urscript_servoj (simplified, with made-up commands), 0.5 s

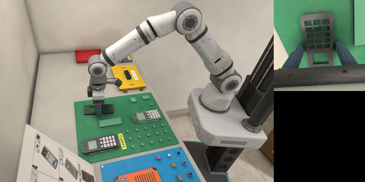R joints -12 40 87 0 53 1, 653 122 16, 0 0 -100, -18 98 0, 70. Torso joints 436. Camera 533 767 645, -5 -78 -62, -100 -1 9
servoj([-0.2033, 0.7036, 1.5175, -0.0007, 0.9182, 0.0223])
rq_move(94)
set_torso([0.436])

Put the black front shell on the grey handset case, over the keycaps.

servoj([-0.2033, 0.7052, 1.5167, -0.0007, 0.9173, 0.0223])
rq_move(126)
